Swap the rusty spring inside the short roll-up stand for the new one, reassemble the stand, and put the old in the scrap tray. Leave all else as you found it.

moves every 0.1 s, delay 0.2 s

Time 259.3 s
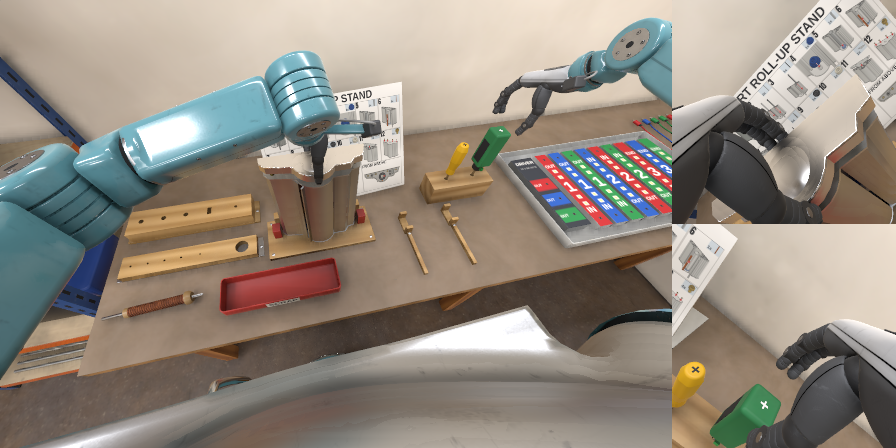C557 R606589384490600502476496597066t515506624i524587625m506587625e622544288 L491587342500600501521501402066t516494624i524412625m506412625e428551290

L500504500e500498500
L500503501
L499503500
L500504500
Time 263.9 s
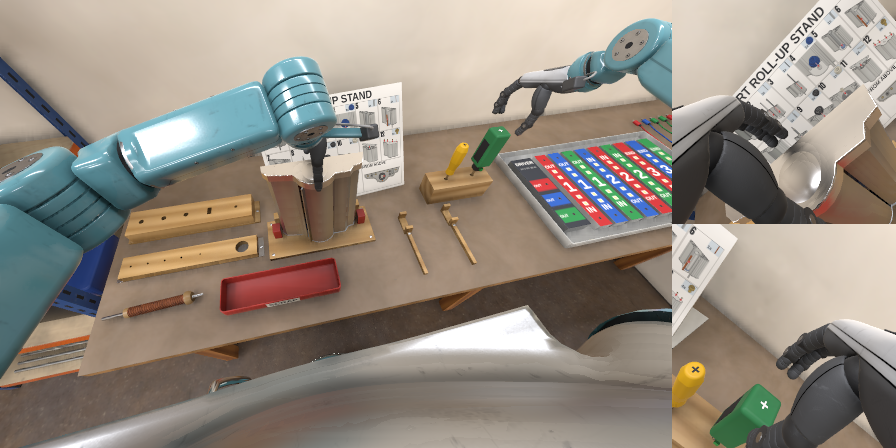C557 R606590384490600502476496597066t515506624i524587625m506587625e622544288 L490586341500600501520501402089t515505624i523401626m507401625e427552290

L463499485t500488500i500511500m500512500e464501488
L455505481t500488500i500510500m500512500
L451508479t500488500i500511500m500512500
L451509479499500501500t500489500i500511500m500512500
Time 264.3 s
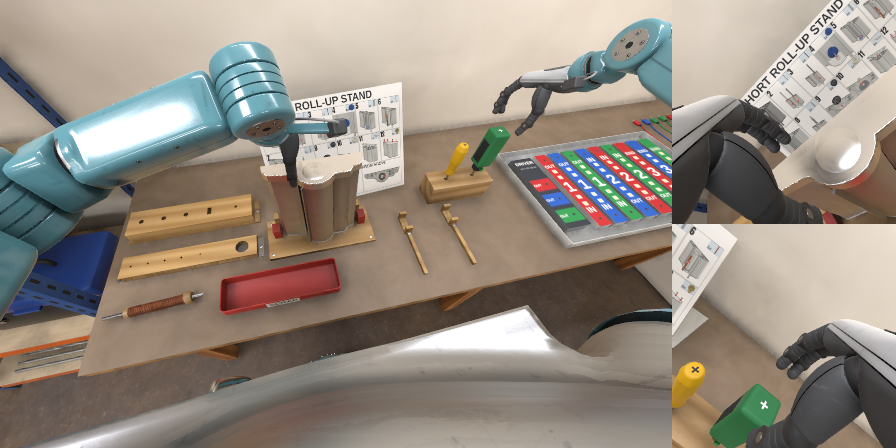C557 R606590384490600502476496597066t515506624i524587625m506587625e622544288 L477583336501600501520501402067t515494624i523412626m506411626e417550287

L452511480t500501500i500503500m500504500
L453514480t501487498i500506499m500507498e459504465
L454518479t499500500i500503500m500503500e462503462
L456522479t500497500i500504500m500504500e464504458
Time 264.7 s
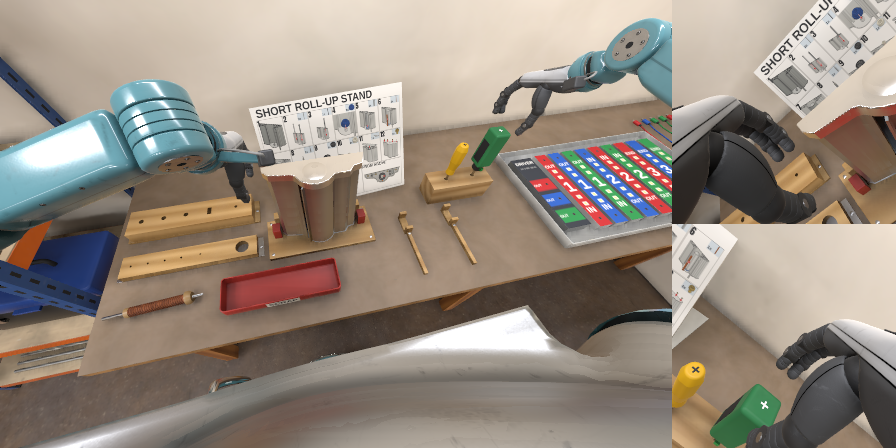C557 R606590384490599502476496597066t515506624i524587625m506587625e622544288 L456587327500600501520501402048t515485624i523422626m506422626e397553275

L457525480t501487498i500508499m500507499
L458527481t503468490i499516496m499515495
L458528480t500502500i500499500m500499500
L458528480
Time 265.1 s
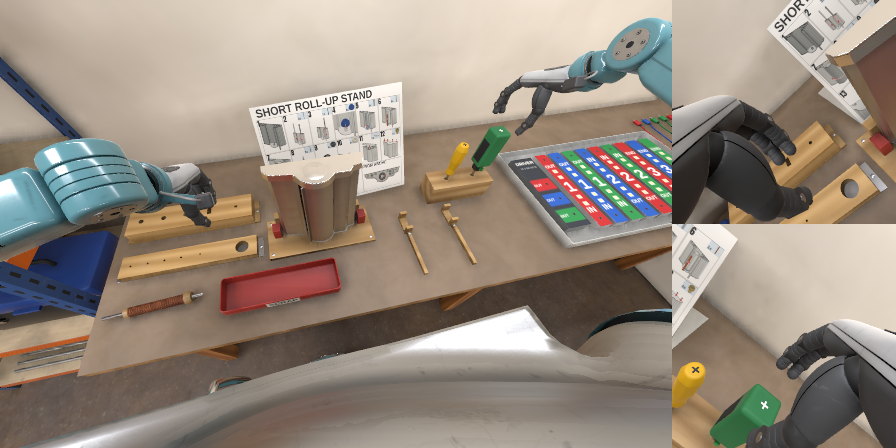C557 R606589384490600502476496597066t515506624i524587625m506587625e622544288 L437597318500600501520501402028t516473623i523430625m506430624e381555256

L459528480
L462528480m500497501
L465528479
L469529479
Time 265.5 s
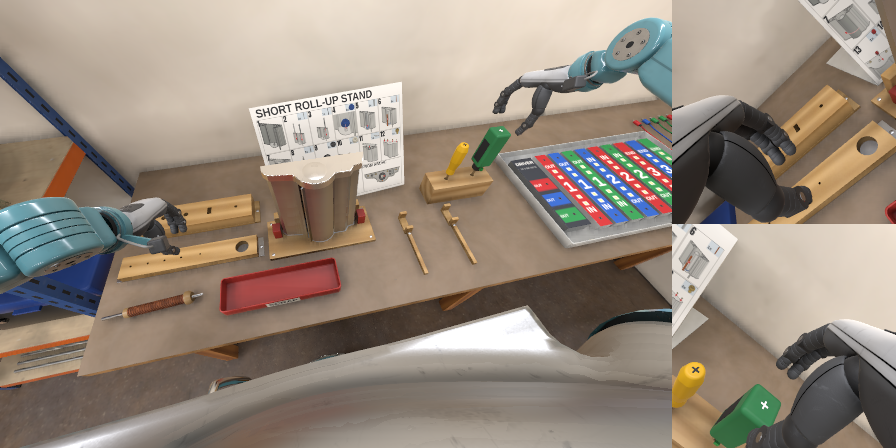C557 R606589384490600502476496597066t515506624i524587625m506587625e622544288 L419609309500600501520501402036t515478624i523427625m506427625e372555236

L472529478
L474529478
L475529478
L476529478
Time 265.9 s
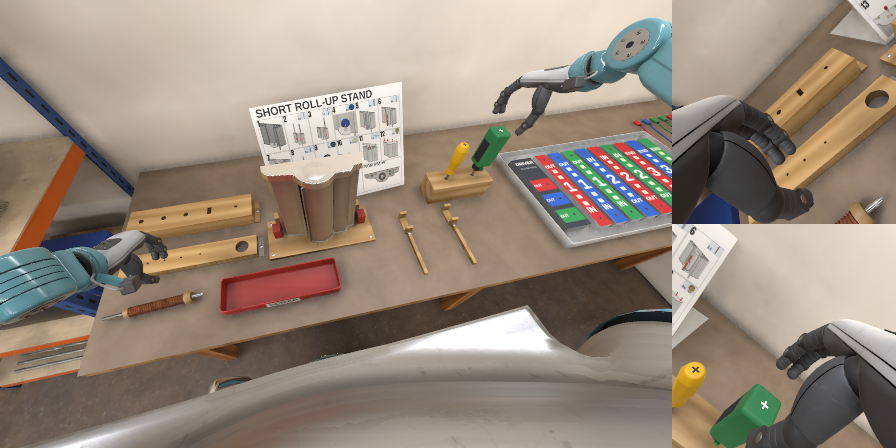C557 R606589384490600502476496597066t515506624i524587625m506587625e622544288 L406621300500600501520501402038t515480624i523427625m506427625e369551220

L479526480
L483520485
L490513490
L495506496
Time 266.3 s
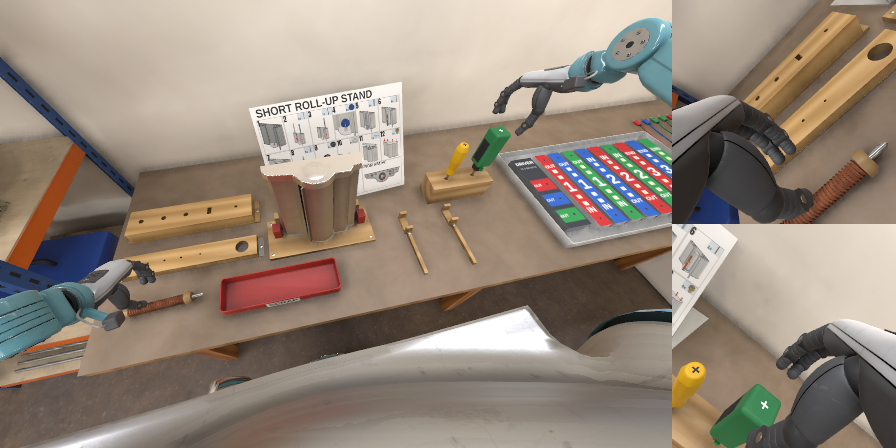C557 R606589384490600502476496597066t515506624i524587625m506587625e622544288 L396633291500600501520501402038t515480624i523427625m506427625e369549212

L499501499
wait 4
L501500501
hold
L500500501
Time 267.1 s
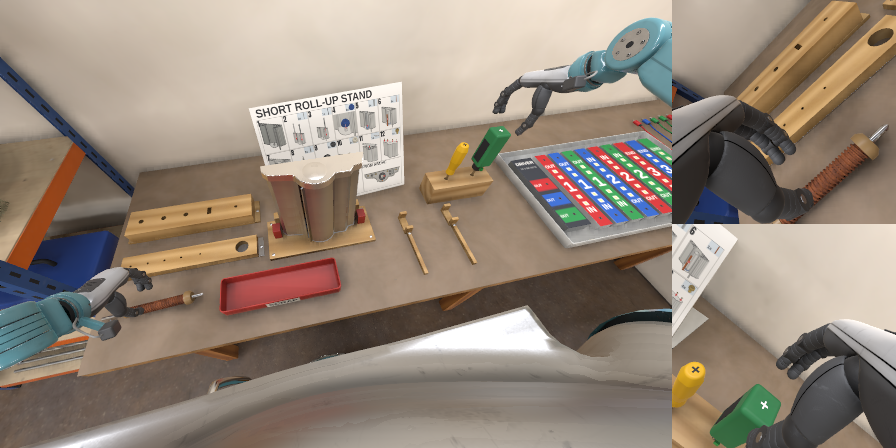C557 R606589384490600502476496597066t515506624i524587625m506587625e622544288 L394635289500600501520501402038t515480624i523427625m506427625e369548211

hold
hold
L498506500500498500500
L497514500500496500500
L496521500500495500500
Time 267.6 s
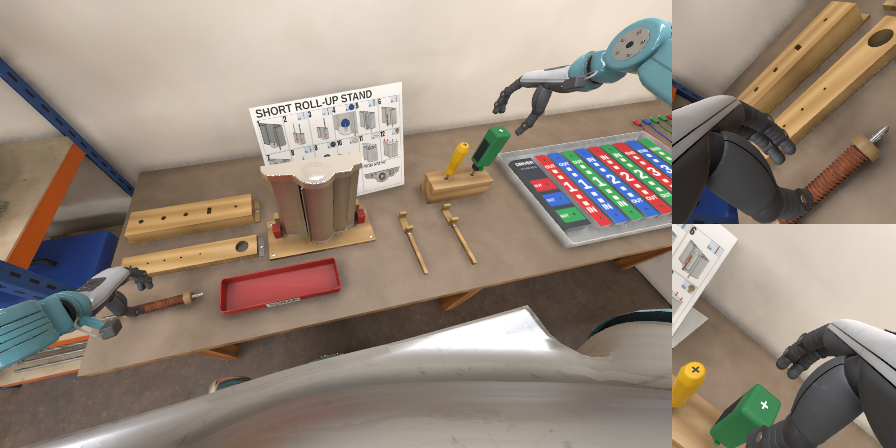C557 R606589384490600502476496597066t515506624i524587625m506587625e622544288 L395635289500600501520501402038t515480624i523427625m506427625e369548211

L497524500500495500500
L498523500e502511510
L499520500
L500515501
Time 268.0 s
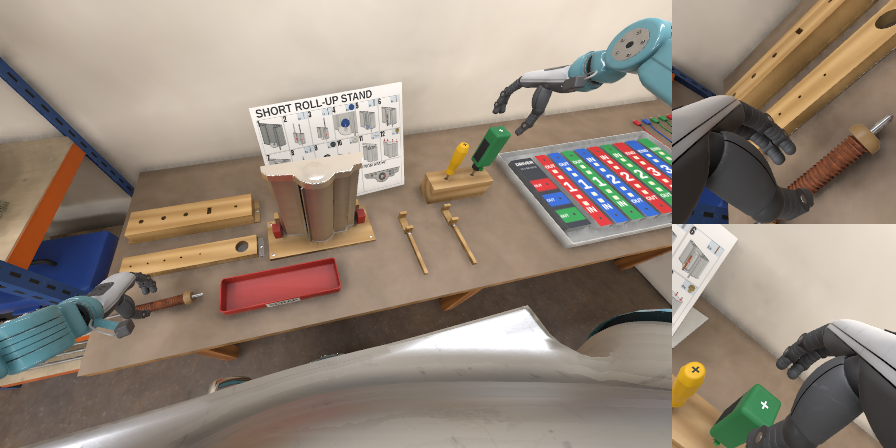C557 R606589384490600502476496597066t515506624i524587625m506587625e622544288 L393643289500600501527500404038t515480624i523427625m506427625e369553213

L500511499
L500506500
L500502500
hold
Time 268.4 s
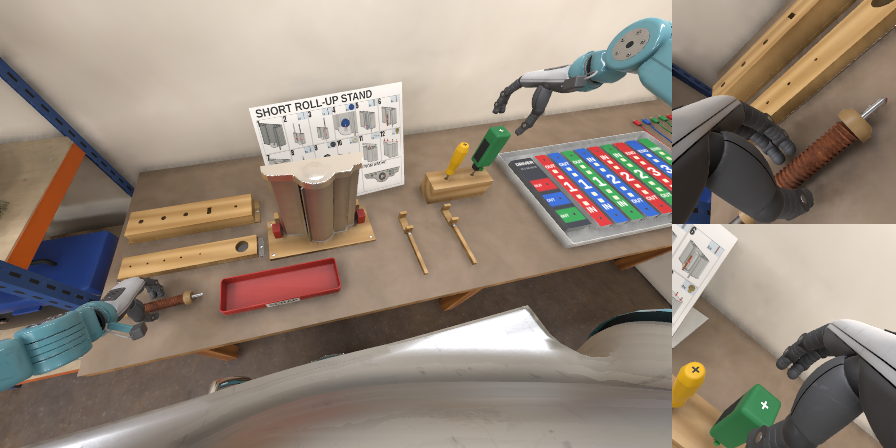C557 R606589384490600502476496597066t515506624i524587625m506587625e622544288 L393650289500600501527501404038t515480624i523427625m506427625e370557216

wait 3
Lt500496500i500504500m500505500
hold
Lt500496500i500505500m500505500
Lt500497500i500505500m500505500
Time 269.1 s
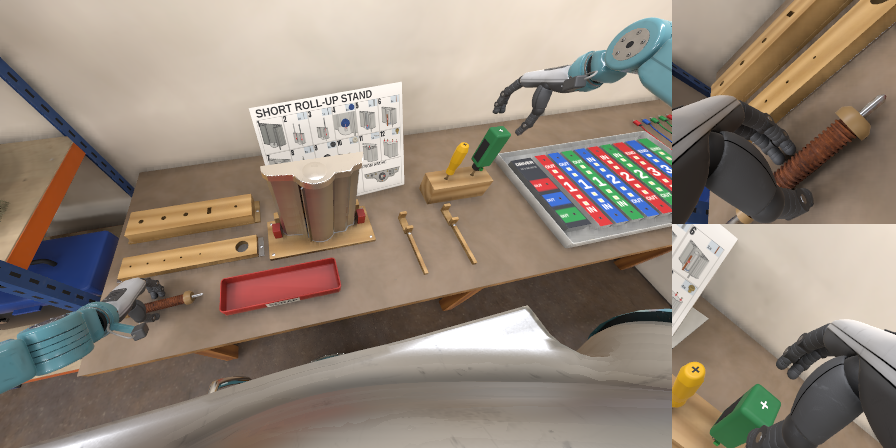C557 R606589384490600502476496597066t515506624i524587625m506587625e622544288 L393651289500600501527501404036t515479624i523427625m506428625e370557216

Lt500497500i500504500m500505500
Lt500497500i500505500m500505500
Lt500497500i500505500m501500500
Lt500497500i500505500m500499500
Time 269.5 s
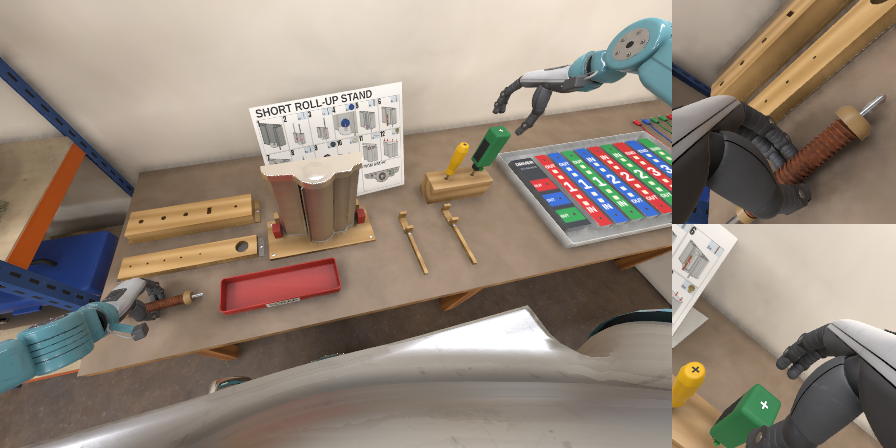C557 R606589384490600502476496597066t515506624i524587625m506587625e622544288 L393651289500600501527501404025t516474624i523434625m506435625e370557216

Lt500501500i500503500
Lt500492498i500504498m499506498
Lt501482495i499508497m499510497
Lt502474491i498511496m499513495
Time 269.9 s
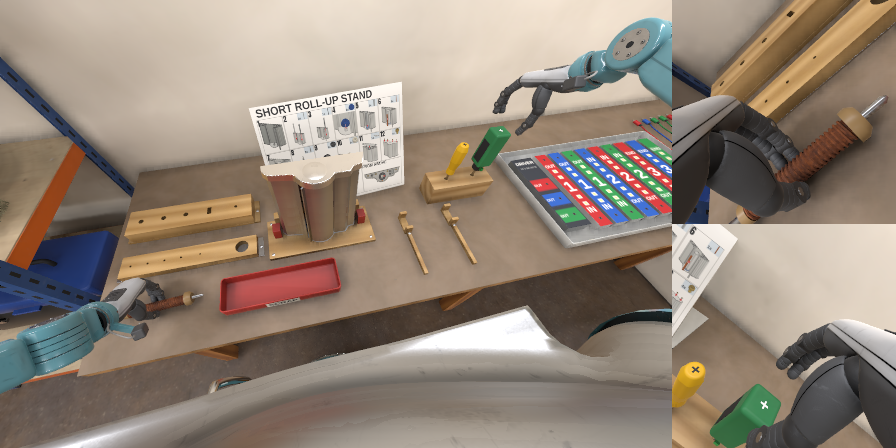C557 R606589384490600502476496597066t515506624i524587625m506587625e622544288 L393651289500600501527501404022t516473624i524438626m506435625e370557216

L500498500m500511495
L500494500i498512496m500512495
L500487501i498513496
L500481500
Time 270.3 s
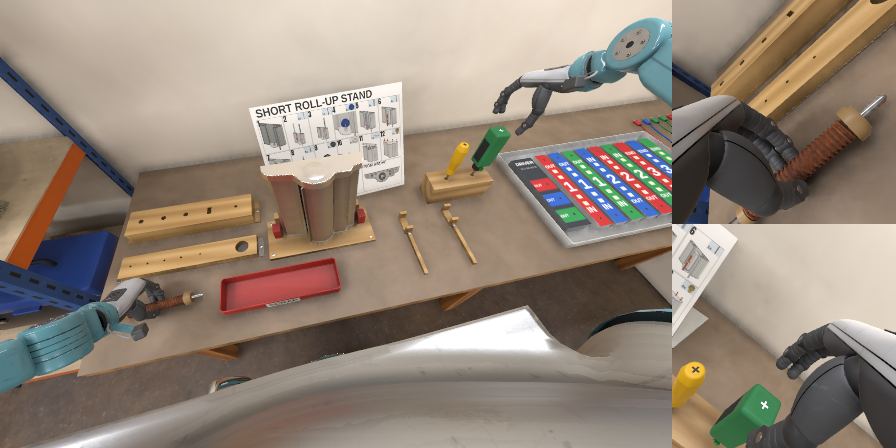C557 R606589384490600502476496597066t515506624i524587625m506587625e622544288 L393651289500600500527500404018t515471624i523438625m506438625e370557216

L500475500
L500471500
L500471500
L500477500
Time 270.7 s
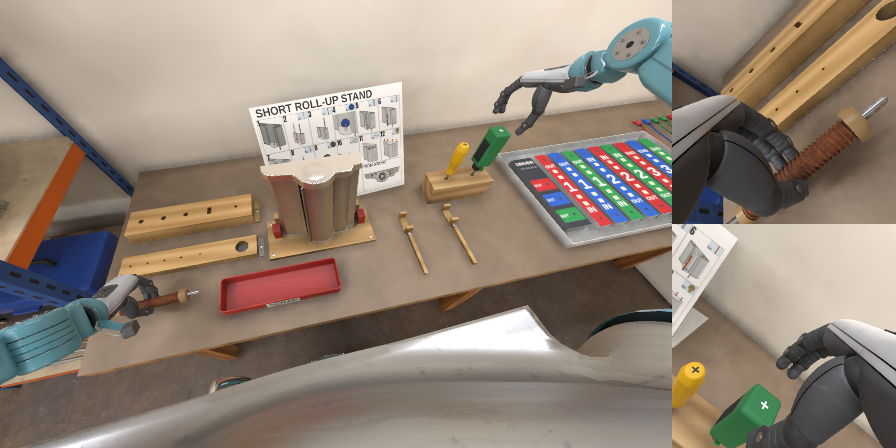C557 R606589384490600502476496597066t515506624i524587625m506587625e622544288 L393643289500600501527501404018t515471624i523438625m506438625e369552214

L500486500
L500494500
hold
hold
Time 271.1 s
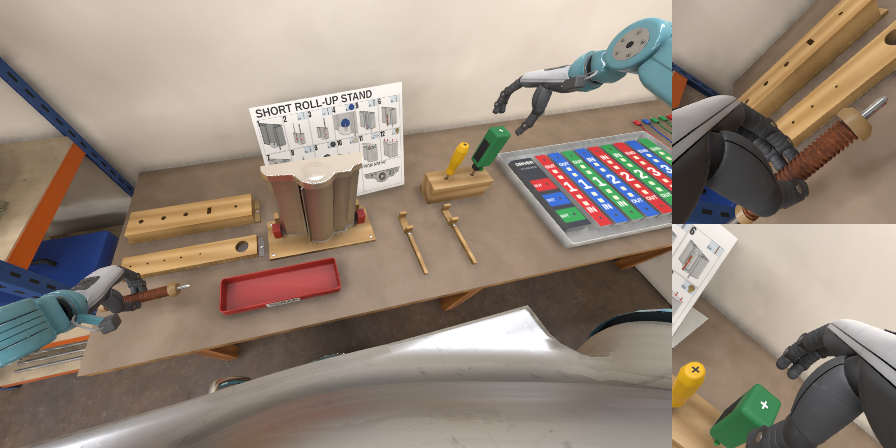C557 R606589384490600502476496597066t515506624i524587625m506587625e622544288 L393634289500600501527501404018t515471624i523438625m506438625e368547211

L508499502
L517498503
L526497504500501500500
L534497505
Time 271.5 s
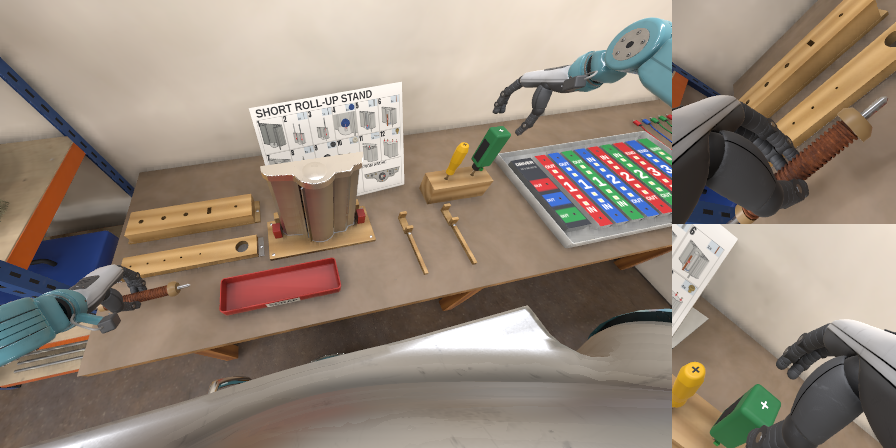C557 R606589384490600502476496597066t515506624i524587625m506587625e622544288 L394633289500600501527501404018t515471624i523438625m506438625e369548211

L545496506500501500500
L552496507500501500500
L555496508500502500500e512530535
L556497509e516531539
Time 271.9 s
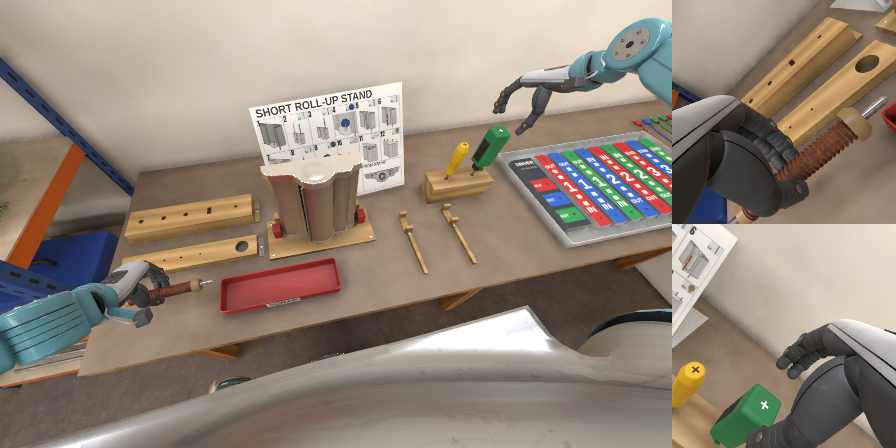C557 R606589384490600502476496597066t515506624i524587625m506587625e622544288 L409632292500600501526501403018t515471624i523438625m506438625e370554218

L555497509500502500500e522532540
L555497508e527533540
L556497507e532532541
L555497508500502500500e537529539
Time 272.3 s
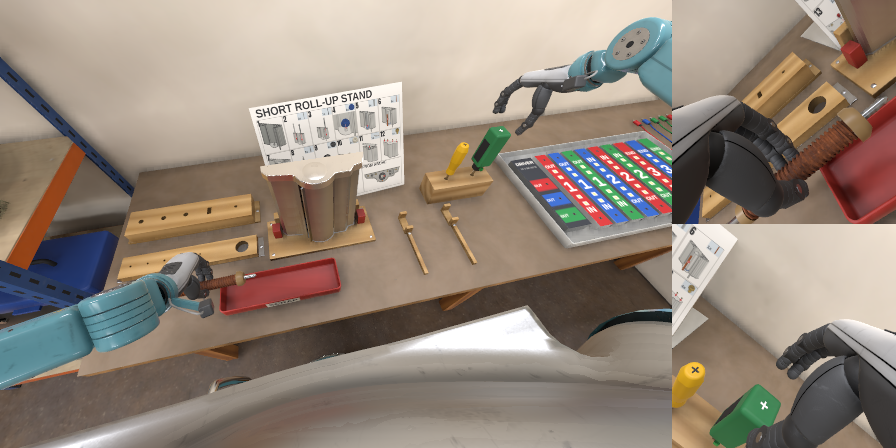C557 R606589384490600502476496597066t515506624i524587625m506587625e622544288 L433631295500600501524501403018t515471624i523438625m506438625e377568233

L551499508e538525534
L545502506e537521528
L537503505500501499500e531515521
L529503504
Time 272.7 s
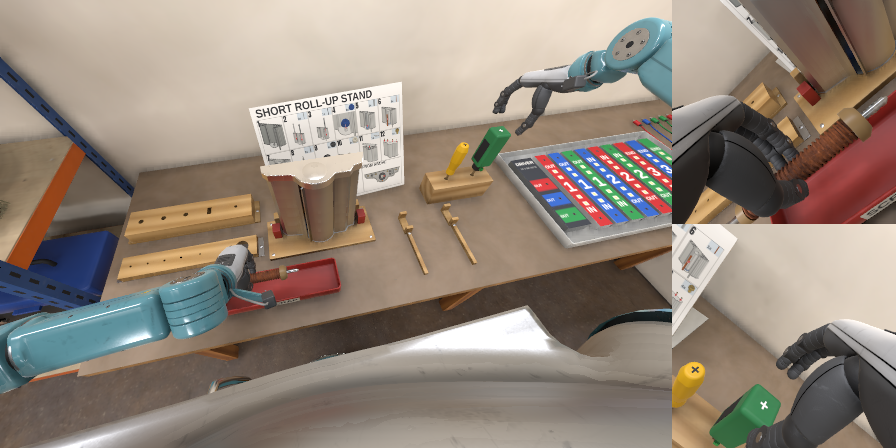C557 R606589384490600502476496597066t515506624i524587625m506587625e622544288 L456630299499600501522501402018t515471624i523438625m506438625e392581250

L519504503
L510504502
L504503501500501500500
L501501500
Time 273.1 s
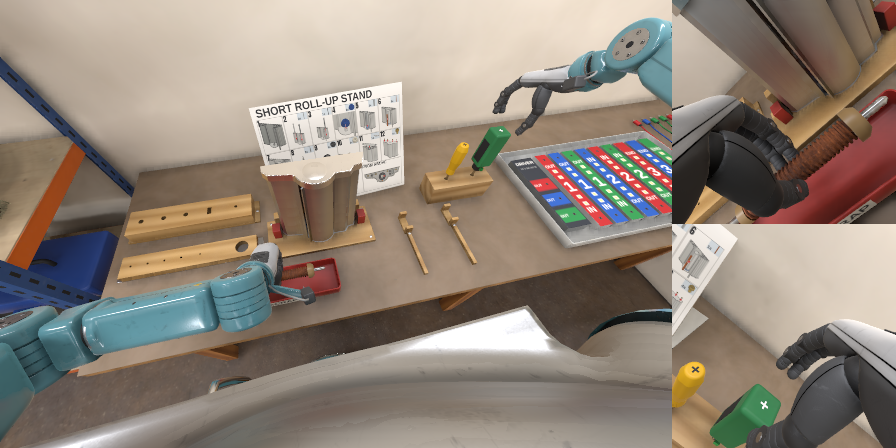C557 R606589384490600502476496597066t515506624i524587625m506587625e622544288 L469631301500600501521501402018t515471624i523438625m506438625e403586257

hold
hold
L499505500
L499511500
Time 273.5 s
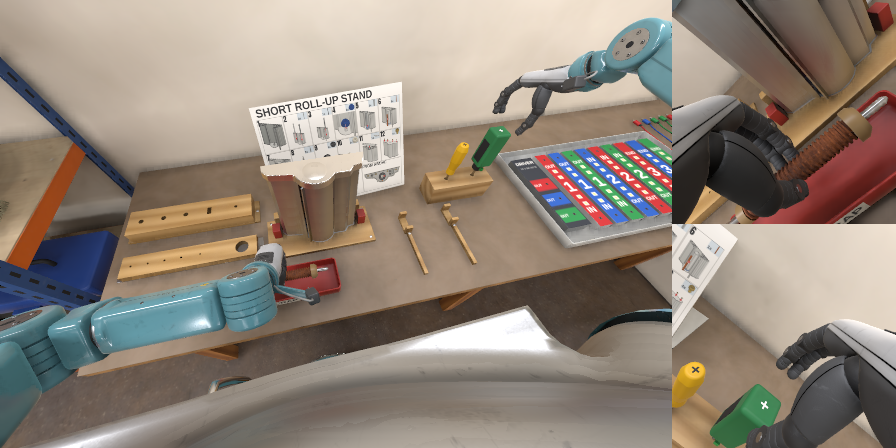C557 R606589384490600502476496597066t515506624i524587625m506587625e622544288 L470632301500600501520501402018t515471624i523438625m506438625e404587257

L499518500
L499523500
L500524500
L500522501e503504497
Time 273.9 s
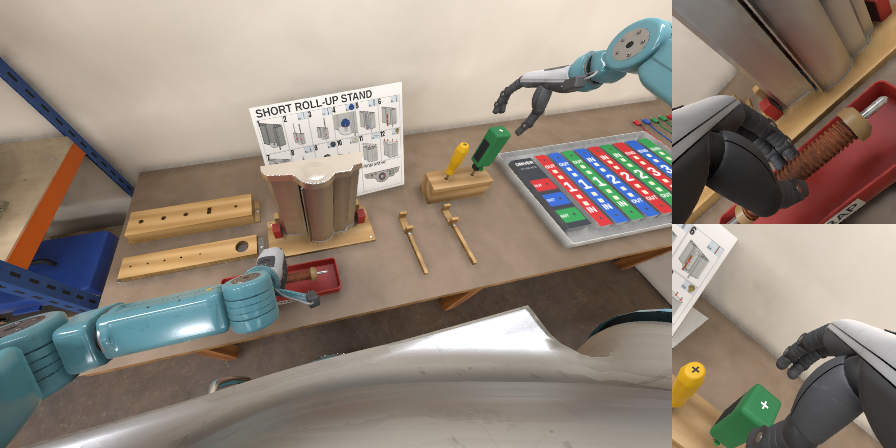C557 R606589384490600502476496597066t515506624i524587625m506587625e622544288 L470638301500600500520500402018t515471624i523438625m506438625e404588256

L500519500e503503499
L500515500e503503498
L500510500e502502498
L500506500
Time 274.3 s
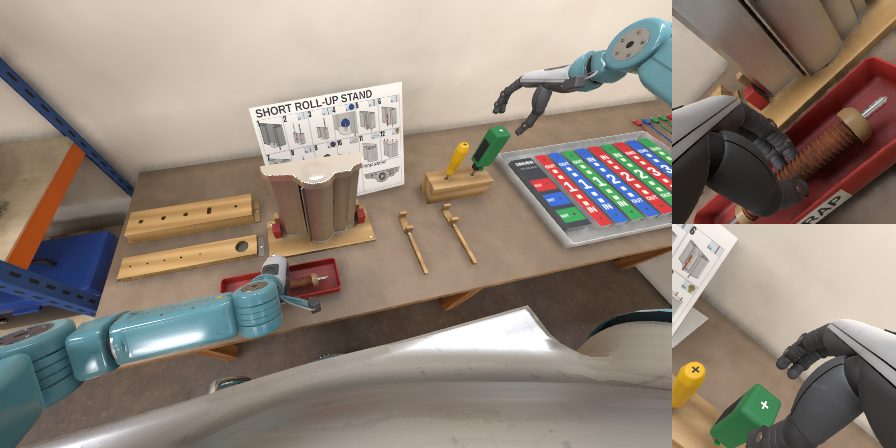C557 R606589384490600502476496597066t515506624i524587625m506587625e622544288 L469648301499600500520500402018t515471624i523438625m506438625e405590254

hold
hold
L500501500t502482495i499510497m499509496
Lt501494499i500503499m500503499
Lt500501500i500499500m500499500
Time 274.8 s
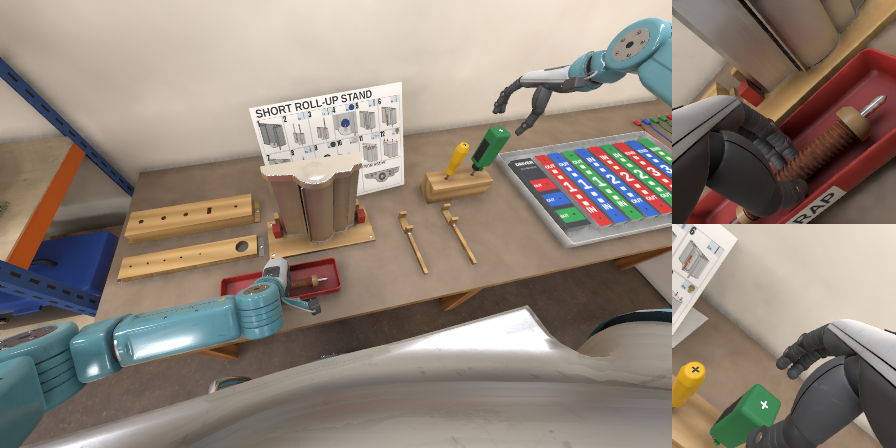C557 R606589384490600502476496597066t515506624i524587625m506587625e622544288 L469650301500600501520501402017t515471624i523438625m506438625e405591253

Lt500501500i500498500
Lt500501500i499498500m500497500
Lt500502500i500498500
Li500499500m500497500
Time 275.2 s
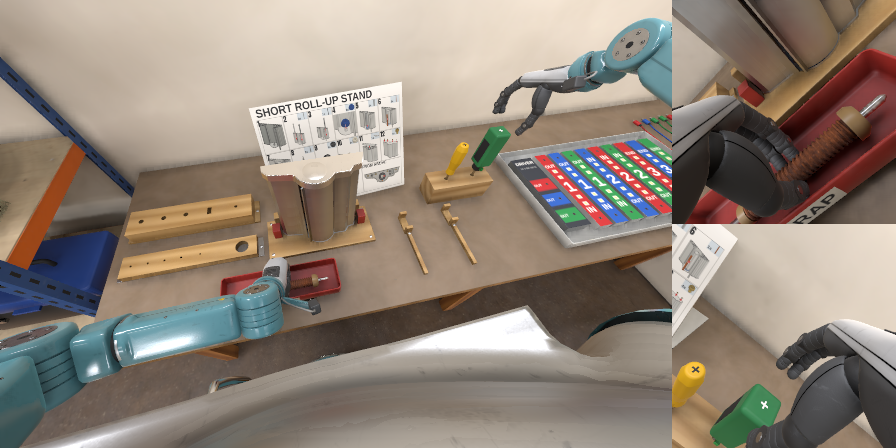C557 R606589384490600502476496597066t515506624i524587625m506587625e622544288 L470650301500600501520501402020t516472624i524437626m506438625e405591253

Lt500503499m500496500
Lt500504499
Lt499505500m500495501
hold
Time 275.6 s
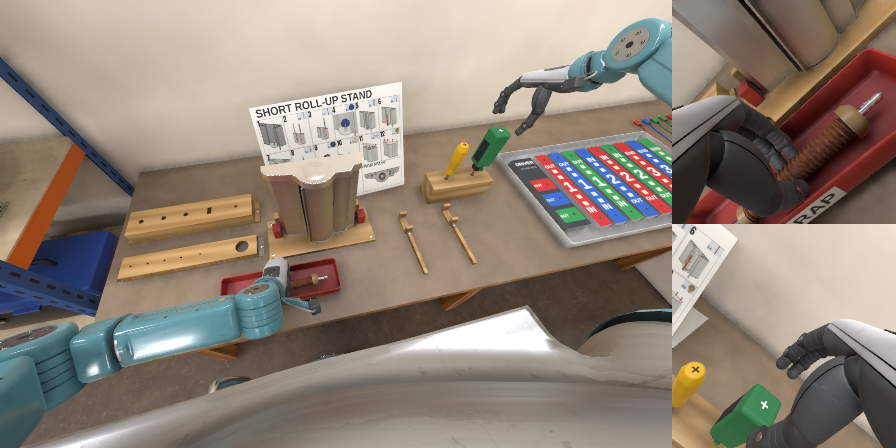C557 R606589384490600502476496597066t515506624i524587625m506587625e622544288 L470650301500600501520501402020t516471624i523435626m506437625e405591253

L500497500t499506501m500494501
L500491500t499507501
L500482500m500494500
L500476500t499500500m500498500
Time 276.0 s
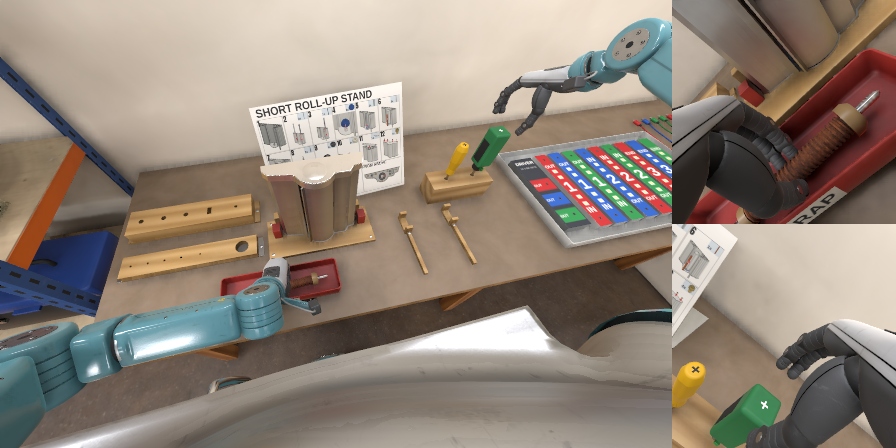C557 R606589384490600502476496597066t515506624i524587625m506587625e622544288 L470649301500600501520501402021t516472623i523435626m506436625e405591253

L500470500t500497500i500499500m500501500
L498466500t500501500i500494500m500498500e496490510
L493465498t500508500i500489500m500492500e492487508
L488466496t500511500i500488500m500489500e488486504
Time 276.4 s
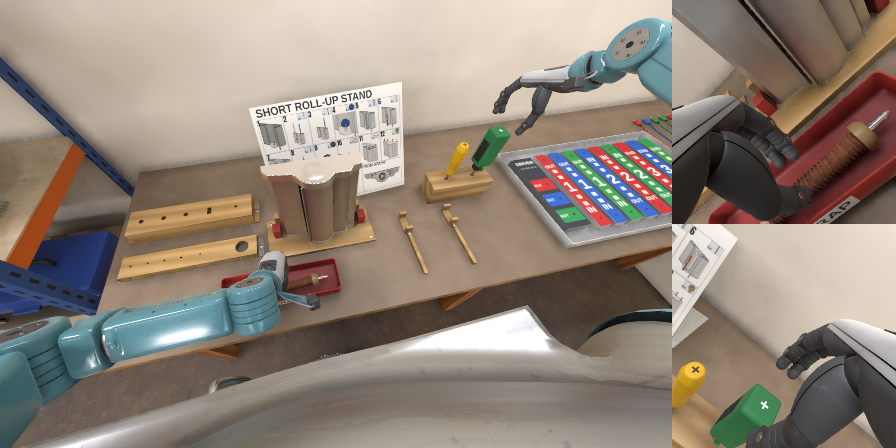C557 R606589384490600502476496597066t515506624i524587625m506587625e622544288 L470640301500600501520501402027t515476624i523435626m506431625e404589255

L481468493
L476471491
L479477492
L485485494
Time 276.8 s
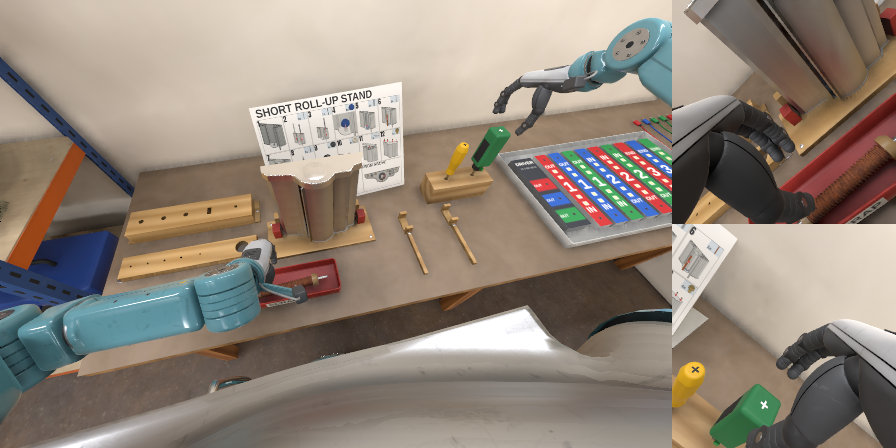C557 R606589384490600502476496597066t515506624i524587625m506587625e622544288 L465625299500600501520501402047t515484624i523422626m506422625e398583256

L492492497
hold
hold
hold
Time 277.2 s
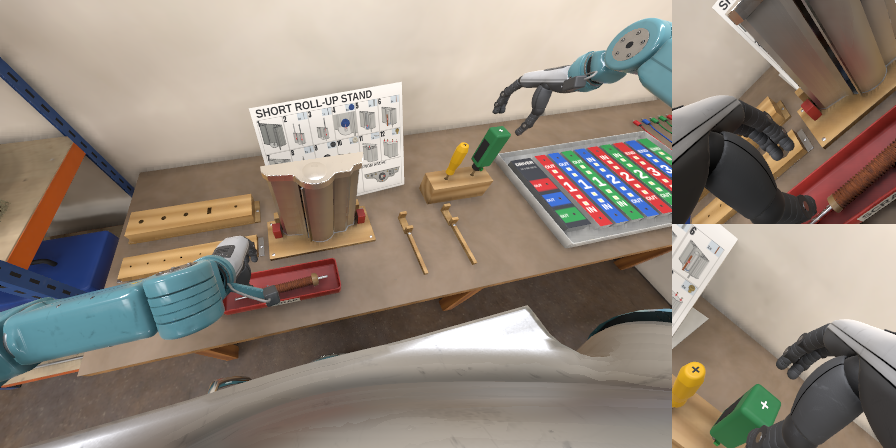C557 R606589384490600502476496597066t515506624i524587625m506587625e622544288 L458617297500600501520501402050t515486624i523421626m506421625e392579253

hold
hold
hold
hold
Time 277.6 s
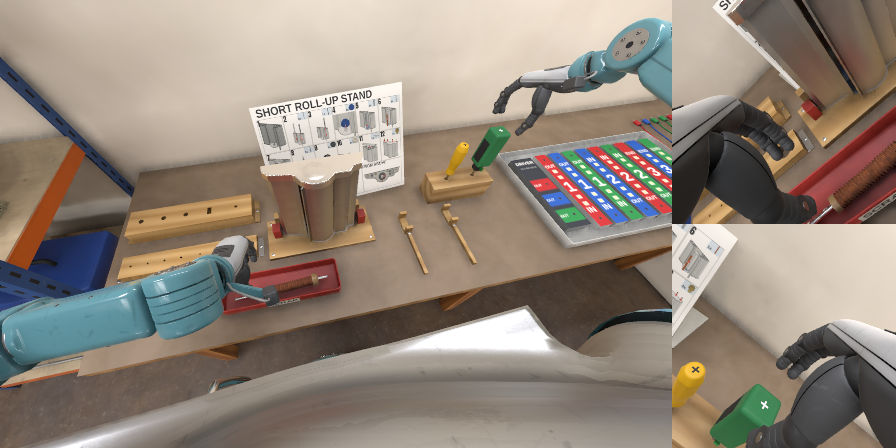C557 R606589384490600502476496597066t515506624i524587625m506587625e622544288 L458617297500600501520501402050t515486624i523421626m506421625e392579253

hold
hold
hold
hold
